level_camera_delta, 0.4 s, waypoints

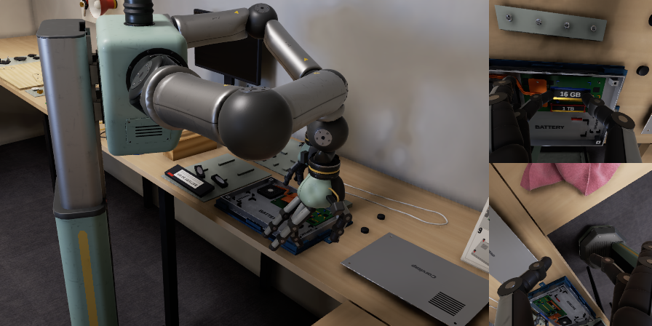R 163 573 875, 0 100 -1, -96 0 -27, 59, tips 0 -39 145, 23 102 129, 0 38 146, -23 103 129. L 213 679 1284, 3 100 -2, 66 -4 -75, 44, tips 0 28 145, 23 -87 140, 0 -34 147, -23 -87 140. Base. Camera 1532, 1 42 91, 100 -2 0

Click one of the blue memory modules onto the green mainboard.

R500500500500500500501t500500500i500500500m500500500r500500500 L503518493501499500485t500496499i500499500m500507499r500499500 B500500500
